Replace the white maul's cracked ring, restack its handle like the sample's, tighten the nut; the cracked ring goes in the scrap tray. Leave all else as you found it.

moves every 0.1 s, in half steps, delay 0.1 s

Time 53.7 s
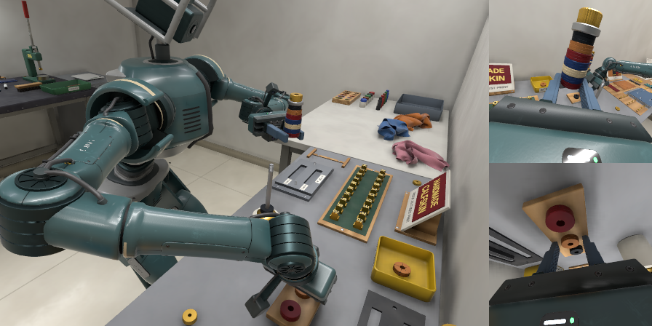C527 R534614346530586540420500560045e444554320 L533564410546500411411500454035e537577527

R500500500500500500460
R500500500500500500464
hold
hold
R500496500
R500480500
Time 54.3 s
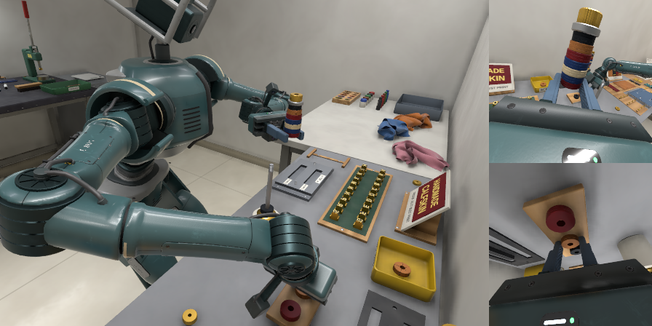C527 R534614346530586540420500560032e444554320 L533564410546500411411500454035e537577527

R499460502
R496434511
R491416522
R484410537
R479412550
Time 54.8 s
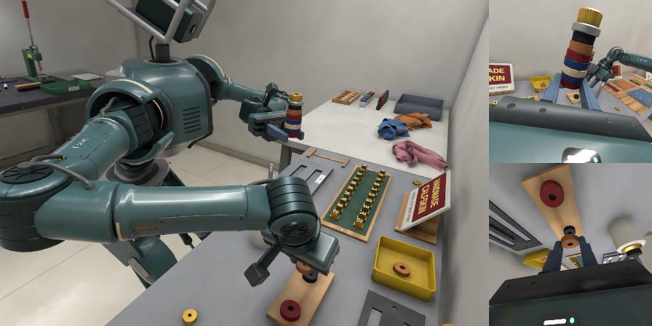C527 R532599349530586540420500560032e442552320 L533564410546500411411500454035e537577527

R476414555
R476414557499500502500
R477414558e506476502
R477416558500502500500e507472503
R475422559
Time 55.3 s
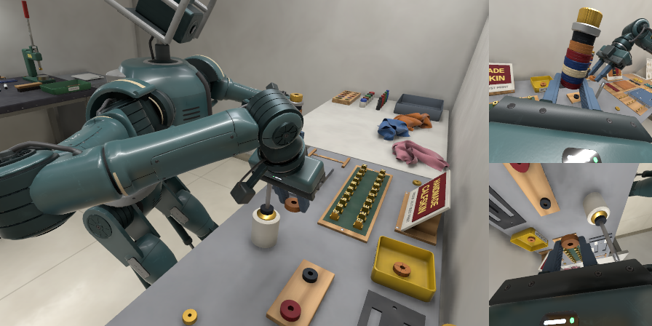C527 R526575364530587539420500561032e441548320 L534565410546500411411500454035e537577527

R473434563502500501500
R475458565
R475480565
R477498553
R482504540
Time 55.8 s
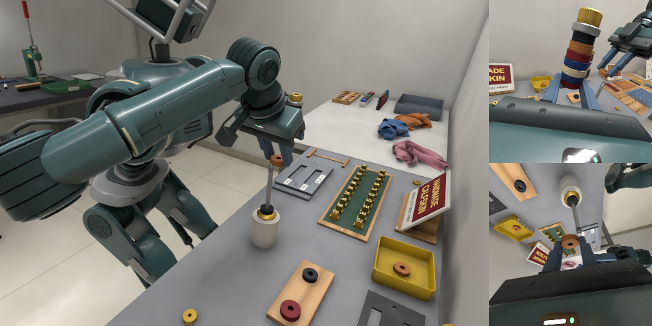C527 R519563381530587539421500561032e444543321 L533564410546500411411500454035e537577527

R491504522
hold
hold
hold
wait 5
R498508499
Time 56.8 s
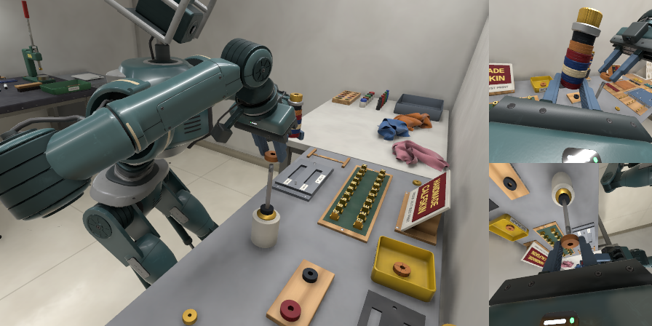C527 R518564385530587540421500561032e444542321 L533564410546500411411500454035e537577527

R499516497
R499518497
R500516500
R498512499503500497500
R497510497507500494500
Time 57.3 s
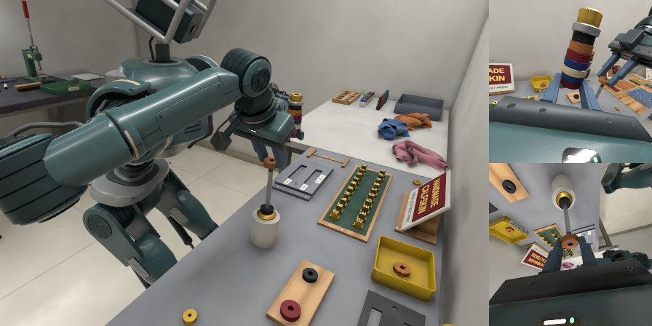C527 R517568384530587540421500561032e443543321 L534564410546500411411500454035e537577527

R497510497506500496500
R500512500
R500514500500500500500
R500516500
R502518501497500503500
